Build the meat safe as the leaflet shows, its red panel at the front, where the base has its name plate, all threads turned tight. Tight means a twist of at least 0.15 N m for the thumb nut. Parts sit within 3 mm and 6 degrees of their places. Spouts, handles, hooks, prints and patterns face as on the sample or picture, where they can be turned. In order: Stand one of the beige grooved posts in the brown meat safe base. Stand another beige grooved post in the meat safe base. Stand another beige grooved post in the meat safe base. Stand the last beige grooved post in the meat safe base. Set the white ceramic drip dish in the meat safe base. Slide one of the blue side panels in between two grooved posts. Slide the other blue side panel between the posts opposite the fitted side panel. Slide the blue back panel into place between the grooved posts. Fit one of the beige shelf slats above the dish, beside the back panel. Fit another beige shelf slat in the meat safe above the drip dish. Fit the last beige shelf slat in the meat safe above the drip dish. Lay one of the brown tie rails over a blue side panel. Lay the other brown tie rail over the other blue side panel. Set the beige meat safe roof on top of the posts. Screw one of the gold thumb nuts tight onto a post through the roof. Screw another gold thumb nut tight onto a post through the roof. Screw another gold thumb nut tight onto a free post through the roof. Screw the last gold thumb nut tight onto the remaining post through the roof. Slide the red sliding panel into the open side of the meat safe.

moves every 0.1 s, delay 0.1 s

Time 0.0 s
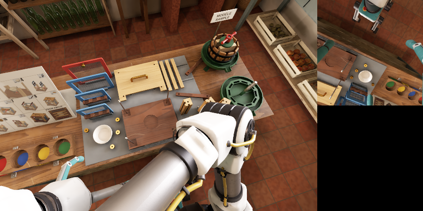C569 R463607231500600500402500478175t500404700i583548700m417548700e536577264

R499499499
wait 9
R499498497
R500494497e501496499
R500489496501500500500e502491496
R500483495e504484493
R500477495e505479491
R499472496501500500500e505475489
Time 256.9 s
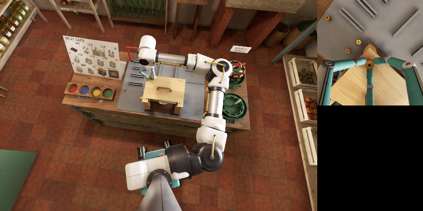C569 R484714383499600500599501511016t500484699i512507699m488506699e569644346

R499499499501436500500t500499500i502500500m499501500e501503500
R499499499501428500500t500498500i502500500m498501500
R499499499501425500500t500495500i505502500m496503500
R499499499501424499500t500495500i505503500m495503500
R499499499501423499500t500497500e501505500
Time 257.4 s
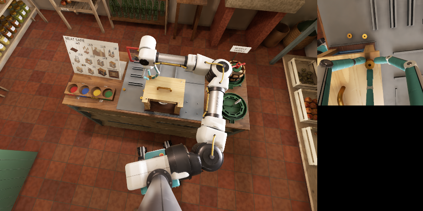C569 R484715383499600501562500578024t500480699i515509699m484509699e569645346

R498499498501423499500
R498499498501423500500i501500500
R498498498501424500500m499501500e501502500
R499499498501424500500
R499498498501424499500
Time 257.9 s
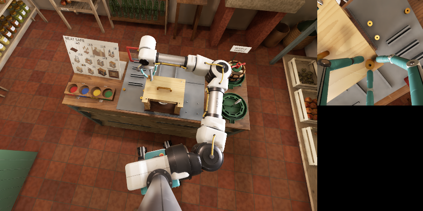C569 R484715383498600501464499593032t500477699i519511699m481511699e569647346

R499499498501423499500e500502500
R499499498501423499500
R499499499501423500500
R499499498501423500500
R499499499501424500500e501503500
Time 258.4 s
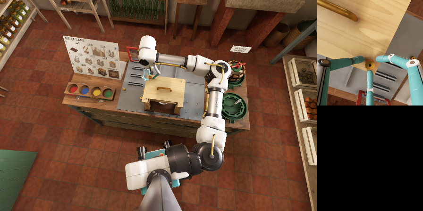C569 R484715383498600500401498516033t500477699i519511699m480512699e569648346

R500499498501424499500
R500499498501424499500
R500498498501423499500e500501500
R499499498501423500500
R499499499501423500500
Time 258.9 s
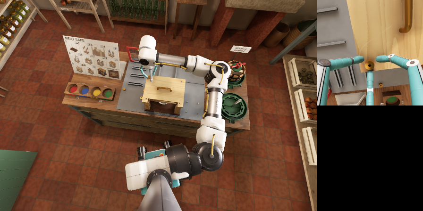C569 R484714382499600500436499423033t500477699i519511699m480512699e569648346

R499499499501423500500e500502500
R500499499501424500500
R500498499501424500500
R500499498501424500500
R500499499501423500500e501501500
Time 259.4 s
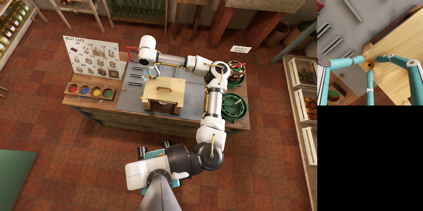C569 R484715383499600500534500406033t500477699i519511699m480512699e569649346

R500499499501427500500
R500498499501446500500
R499498499501469500500
hold
hold
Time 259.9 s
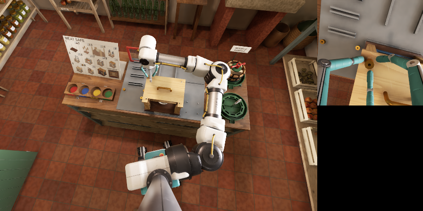C569 R485714383499600500593501463033t500477699i519511699m480512699e569649346

hold
hold
Rt500502500i499499500m501499500
R499499498500501500500t500504500i497498500m503498500
R499499498500502500500
R499499499500504500500t500504500i497499500m503498500
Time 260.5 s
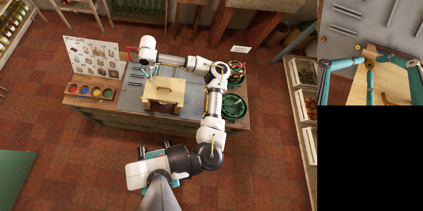C569 R484714383499600500594501467031t500479699i519510699m480511699e569650346

R499499499500511500500t500504500i497499500m503498500
R499499499500520500500i497499501m503498501
R499499498500537500500t500499500i497498500m503498500
R500499498500554500500t500503499i497498499m503498499e500498500
R500499498499566500500t500508497i492495496m508496496
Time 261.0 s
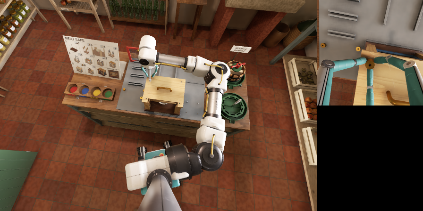C569 R484714383499600500586501449020t500483699i514508700m486508700e569650346

R499498498499571500500i492496497
R499499499499574500500t500509497i491495496m509494496e500498500
R499498499499574500500t500511497i489494496m510492496
R499498499499575500500t500510497
R499498499499575500500e500497500
